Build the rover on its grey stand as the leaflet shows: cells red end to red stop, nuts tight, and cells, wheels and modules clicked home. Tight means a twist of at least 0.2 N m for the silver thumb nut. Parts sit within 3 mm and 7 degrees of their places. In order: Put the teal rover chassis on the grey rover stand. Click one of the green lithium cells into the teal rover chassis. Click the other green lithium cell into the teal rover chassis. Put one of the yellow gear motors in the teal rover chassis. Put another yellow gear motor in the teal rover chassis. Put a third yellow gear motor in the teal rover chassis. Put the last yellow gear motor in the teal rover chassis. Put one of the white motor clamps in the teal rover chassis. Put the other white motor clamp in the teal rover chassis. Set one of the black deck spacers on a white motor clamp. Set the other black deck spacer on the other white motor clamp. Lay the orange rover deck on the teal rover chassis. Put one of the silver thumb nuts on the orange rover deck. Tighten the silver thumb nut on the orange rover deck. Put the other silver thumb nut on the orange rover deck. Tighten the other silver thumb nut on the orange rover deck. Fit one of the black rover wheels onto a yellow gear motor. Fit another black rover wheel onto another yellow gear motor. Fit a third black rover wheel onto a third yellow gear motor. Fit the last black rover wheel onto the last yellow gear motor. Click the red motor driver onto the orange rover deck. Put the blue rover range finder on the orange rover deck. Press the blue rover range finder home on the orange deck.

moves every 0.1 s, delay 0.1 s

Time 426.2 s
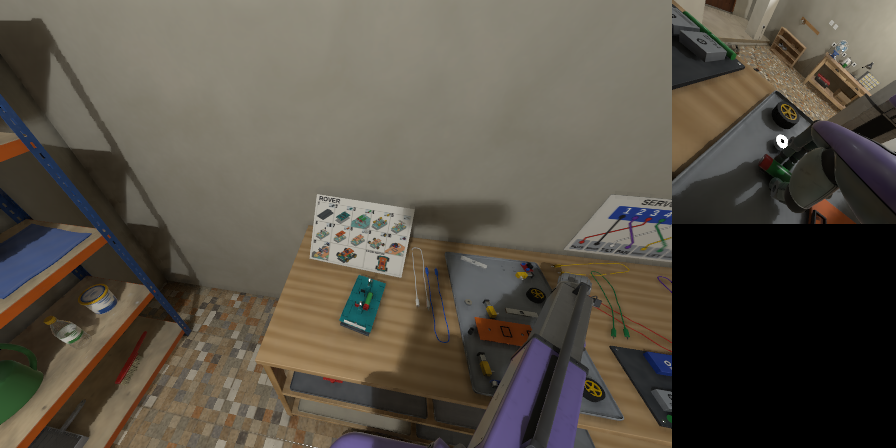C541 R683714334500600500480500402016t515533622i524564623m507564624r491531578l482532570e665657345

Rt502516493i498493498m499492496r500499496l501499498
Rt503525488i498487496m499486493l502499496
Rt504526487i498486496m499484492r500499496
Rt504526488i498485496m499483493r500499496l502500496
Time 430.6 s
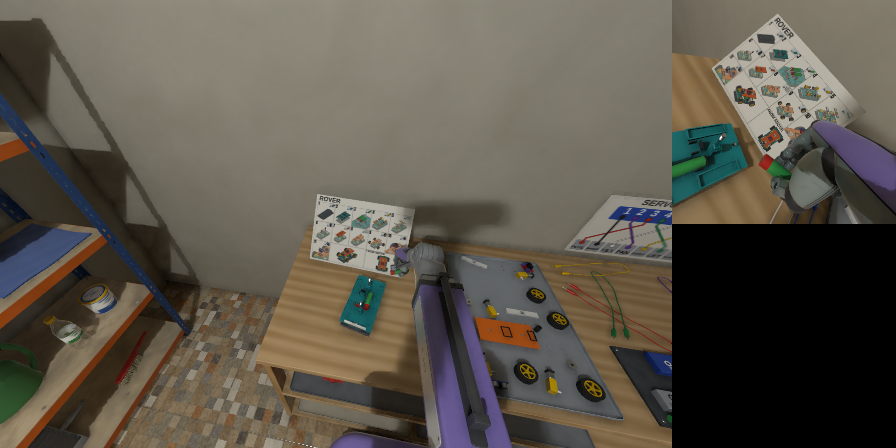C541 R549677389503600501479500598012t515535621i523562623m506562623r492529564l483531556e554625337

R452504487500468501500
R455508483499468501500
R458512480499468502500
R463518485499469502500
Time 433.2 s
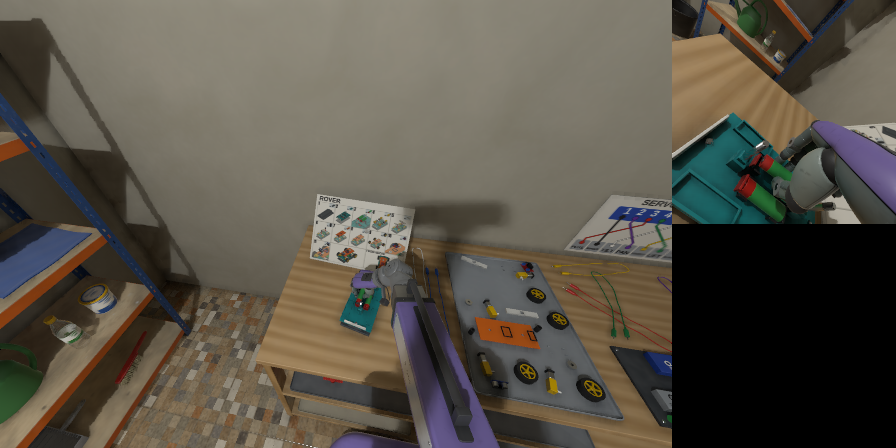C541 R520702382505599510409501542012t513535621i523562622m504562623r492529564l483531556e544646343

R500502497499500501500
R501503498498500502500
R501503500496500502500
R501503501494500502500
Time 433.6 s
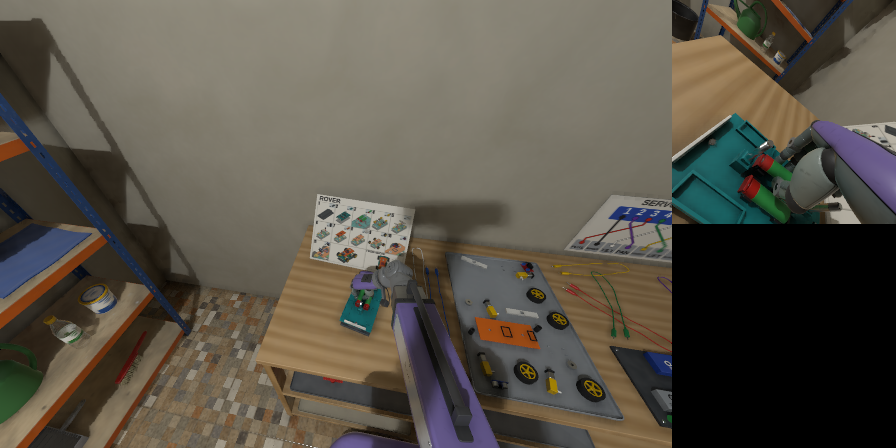C541 R520704381503600507409500541012t513535621i523562622m504562623r492529564l483531556e544647344

R501503501495500502500
R502503500496500502500
hold
R501501499
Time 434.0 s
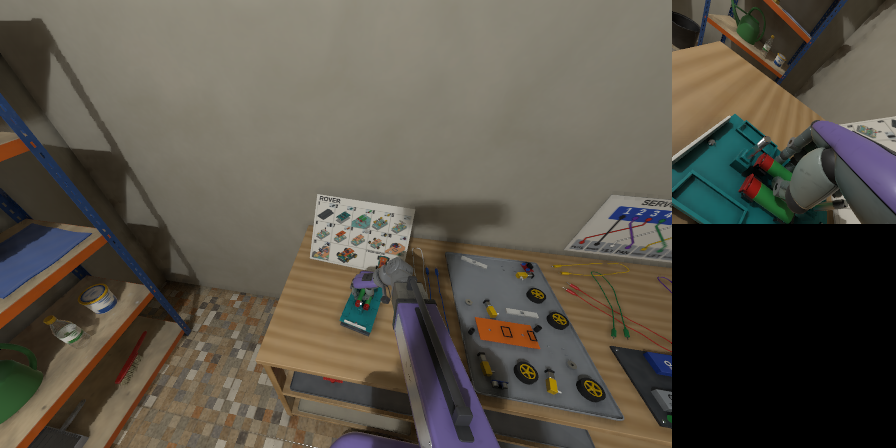C541 R520705381501600501409500541012t513535621i523562622m504562623r492529564l483531556e546648347

Rm501483491
hold
hold
R501501499
R501503499
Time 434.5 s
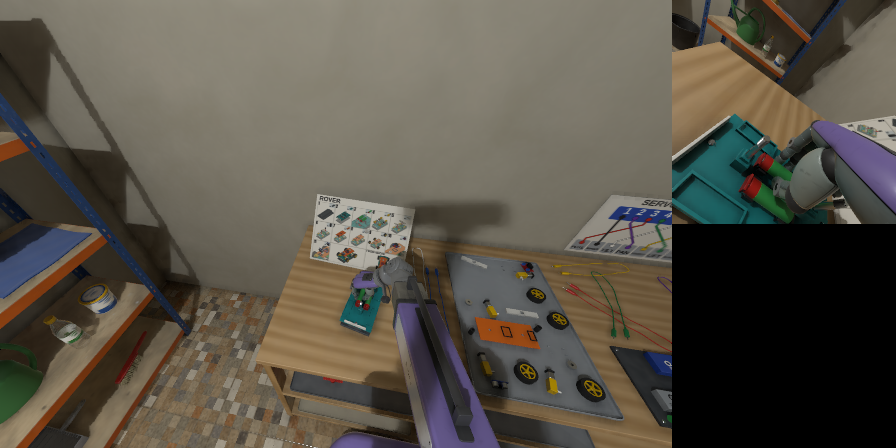C541 R520705381501600501409500542012t513535621i523562622m505562623r492529564l483531556e546648347

R501505499
R501506499
R501506499
R501506499
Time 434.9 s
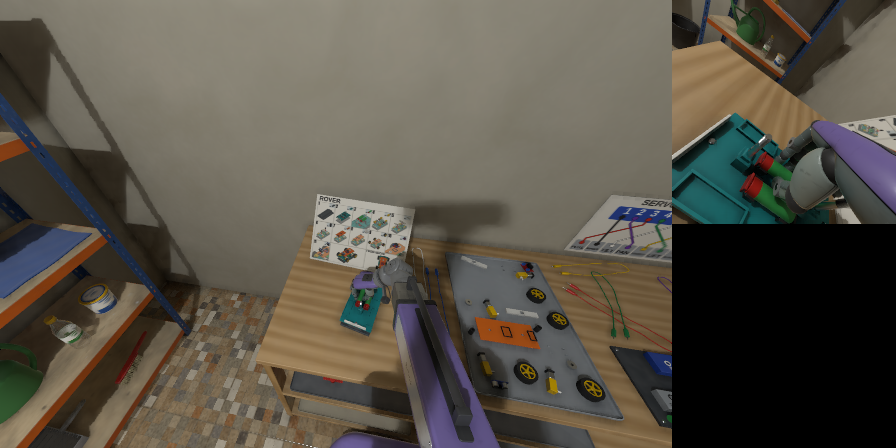C541 R520706382501600501409500542012t513535621i523562622m506562623r492529564l483531556e546649347

R501506499
R501506499
hold
Rt505527487i498487496m500485493
hold
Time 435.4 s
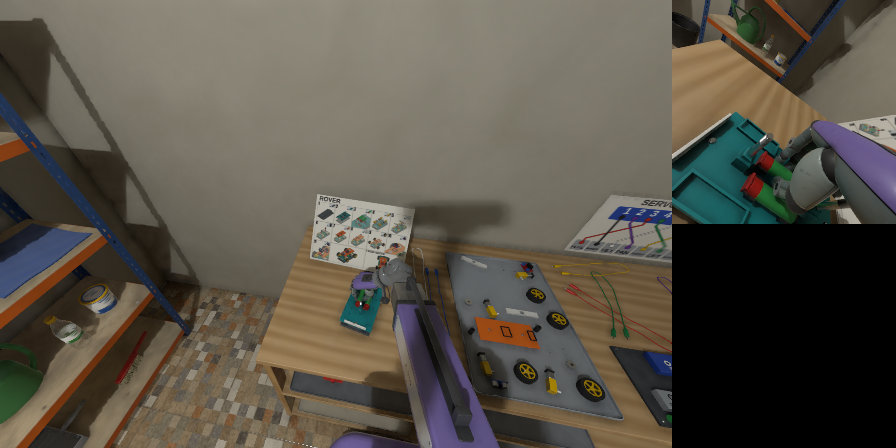C541 R520706382501600501409501542012t514535621i523562622m507562623r492529564l483531556e545649348

hold
R501503498
R501501498t504520491i499490497m499488495
R501500498t501507498i500497500m500496499r500500499
Rt500499500i499500500m500501500r500499500l501500500
Ri499500500r499500500l499500500
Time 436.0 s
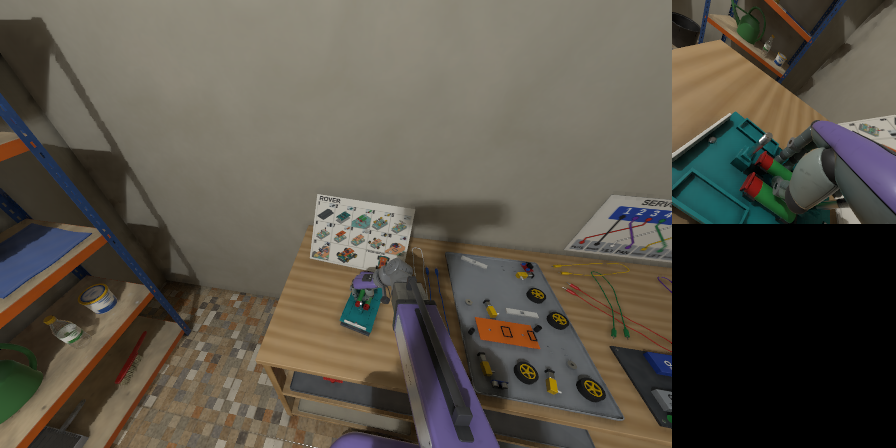C541 R520706382501600501409500541014t514535621i524563623m507564623r492529564l483531556e545649347

Rt500499500i500500499r500501500l499500500
Rt500498500i500502500m500500499r500501500l500500501
R501500499t501496500i501506500m500503500l501500500
Rt501495500i500503499m500503500
Rt501495500i500500499m500502500
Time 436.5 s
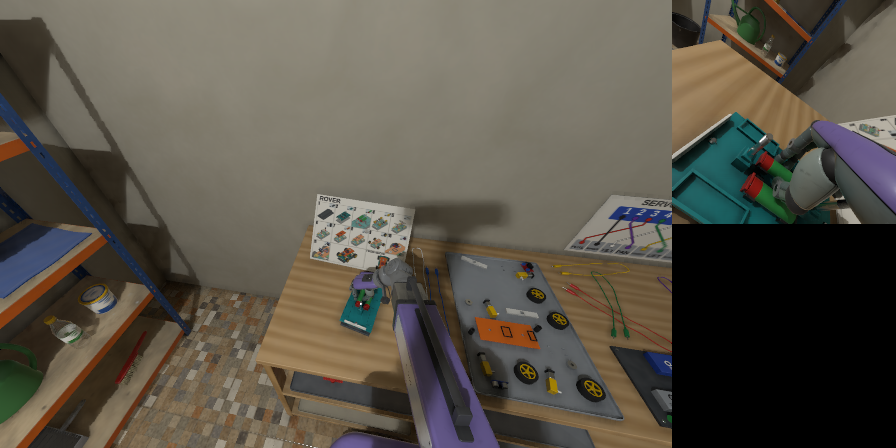C541 R520706381501600501409501541018t513534621i524567623m507566623r492529564l483531556e545649347

Rt501495501i500497500
Rt501495501i500497500m500499500
Rt501494501
R501499499
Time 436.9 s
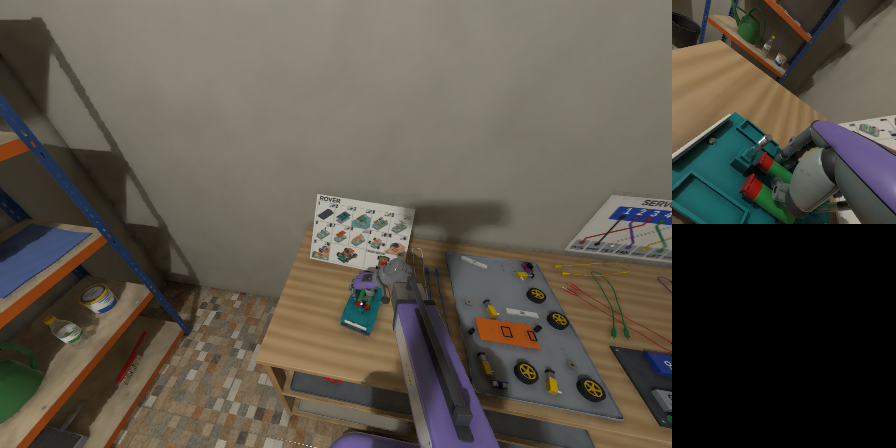C541 R520706381501600501409501541018t514533620i523565623m507567623r492529564l483531556e546649347

R501490498t501493502
R501482498
R501481498
R501485499t500499500i500501500m500501500r500500503l500501504
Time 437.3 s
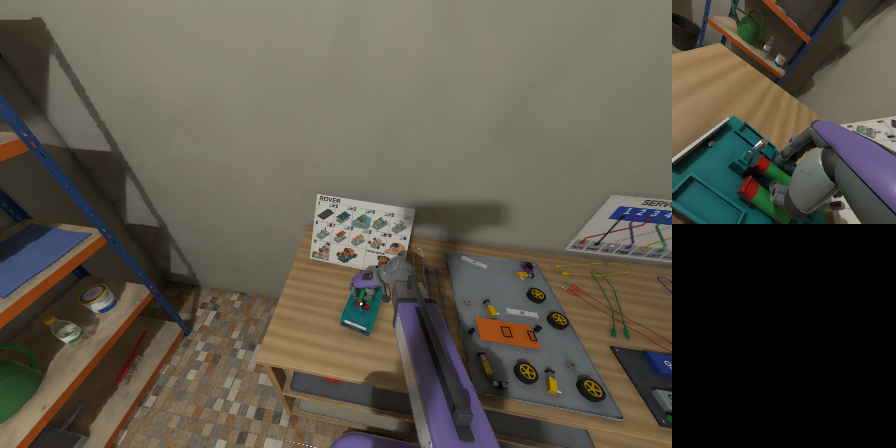C541 R520702381501600502409500541023t514527622i523564622m507566623r492529564l483531556e545645347

R501491499t500501500i500502500r499502505l500500506
Rr499501509l500500509
Ri500502500m499500500r499501506l500499508
Rl500501507
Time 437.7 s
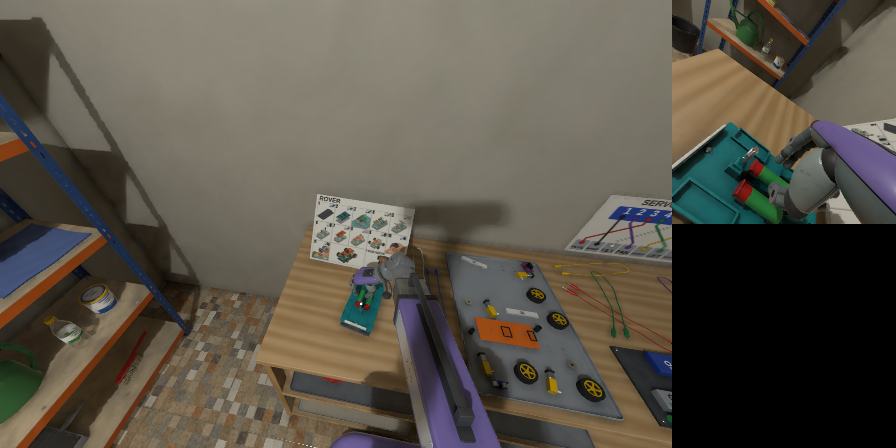C541 R520699381501600501409500541024t515527622i523566622m507567623r492531572l482531564e546643347

Rr500501503l500501505
Ri500502501l500501502
Rt500492502i499511501m500493497l500501502
Rt500478503i497524500m499483488l500501502
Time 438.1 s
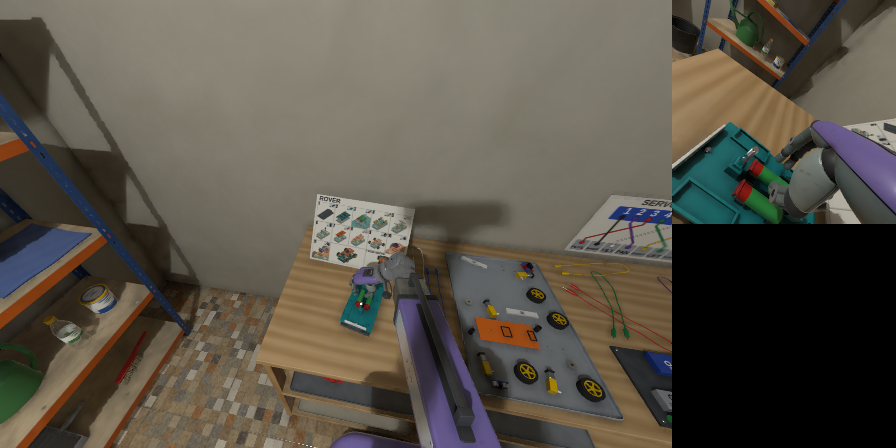C541 R520699381501600501409500541027t514526622i523571623m506565622r491532577l482532569e546643347

Rt501471501i495530496m499477477r500500501
Rt501472498i494524495m500479474
Rt500482497i495513496m501487477
hold
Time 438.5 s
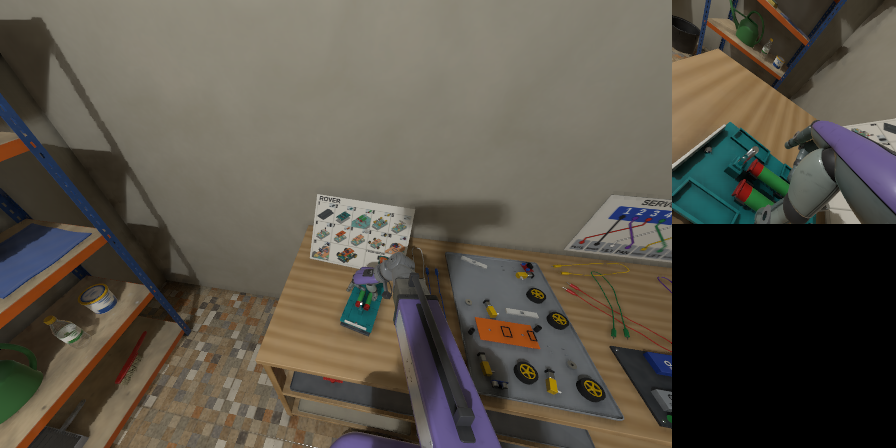C541 R520699381501600501409500541062t515493623i517602619m505539594r491532578l481532570e546643347

hold
Rt500499500m500499498
R502494498500502500500t500504500i500497501
R506484496499506501500t501508500i500494502
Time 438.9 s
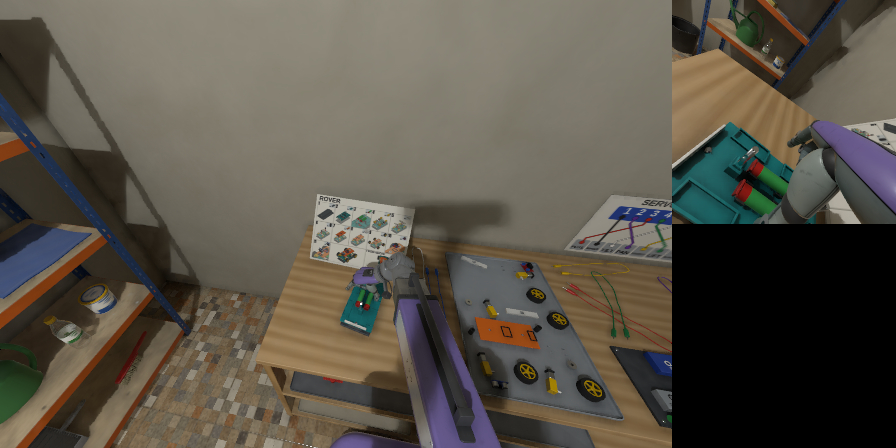C541 R521698381501600501409500542063t515491622i516602619m506537587r491532578l481532570e546642346

R519479490498511501500t500510500i499491502
R538480482498517501500t500504501i500496501m500500499r500499500
R554485481498520502500t500514501i500487502m500499496r500499497l501500498
R563491487497520502500t500502500i500501500m501500500r500499500l501500501
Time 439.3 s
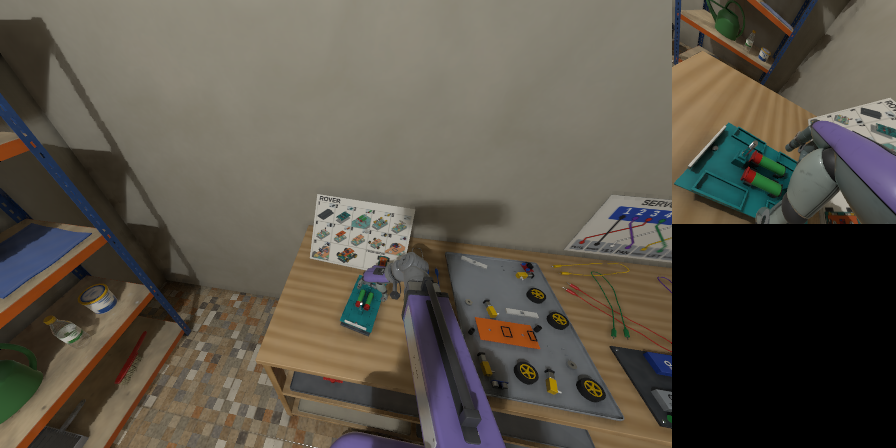C541 R534690375499600499420500560048t515502623i515593621m506536586r492531577l482532570e555636336

R569496492497520502500i500501500m500500501r500500501
R570499493498519502500t500500499i500499500
R571500490498518502500t500499499i500499500
R571501486498517502500t500498500i500501500
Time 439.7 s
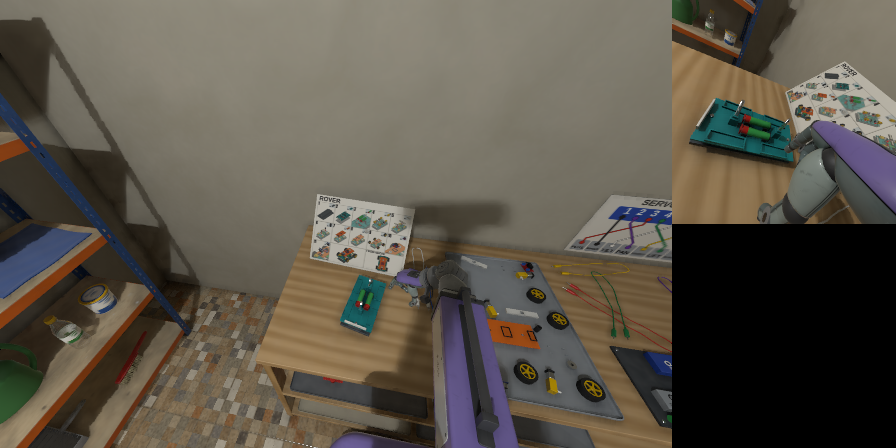C541 R561689372494600497439499579044t515504622i515591622m506536587r492531579l482532571e575636329

R569501482498517501500
R567502478498517501500
R567502474498517502500
R565502471498517502500
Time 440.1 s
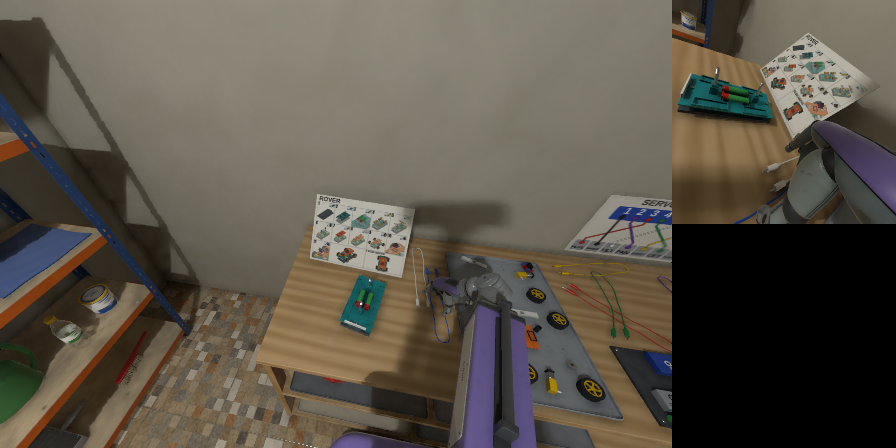C541 R588690363489599496459499591049t515501622i515594621m506536587r492531579l482532571e593636319

R564501467499517502500
R561502464499517502500
R560502460499517502500
R559502457499518502500
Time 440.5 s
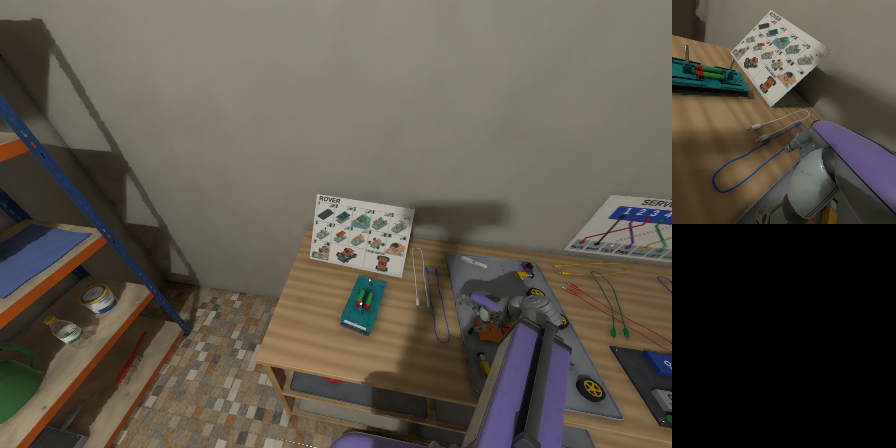C541 R612690348484599499482498598049t515501622i515594621m506536587r492531579l482532571e610637305

R556502455499519502500
R554502452499520502500
R552503451499520503500
R551504449499521503500
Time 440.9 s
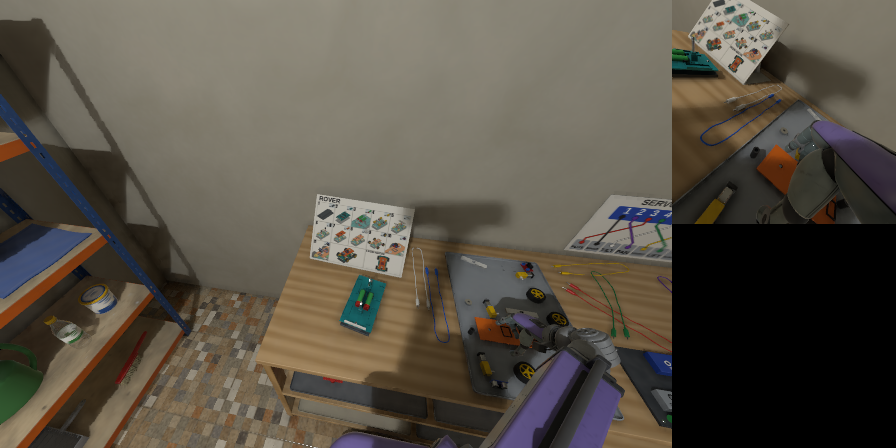C541 R633691330480598503510499600049t515501622i515594621m506536587r492531579l482532571e622638287

R551507453500522503500
R552509463500520503500
R549513473500517502500
R540517480500514501500
